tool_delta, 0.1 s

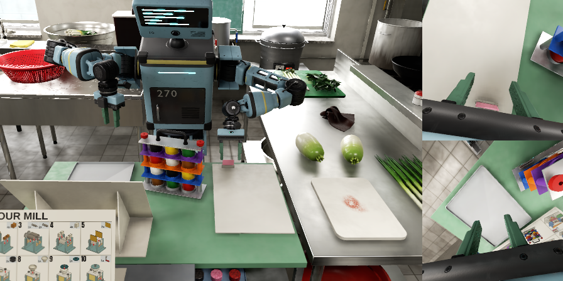R -370 615 1270, -1 100 0, 87 1 -49, 42. L 105 794 1325, 1 87 -48, -100 0 -3, 64. Base. Camera 1733, 1 47 88, 100 -3 0

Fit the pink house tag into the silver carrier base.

R500500500 L500500500500500500500 B485499501
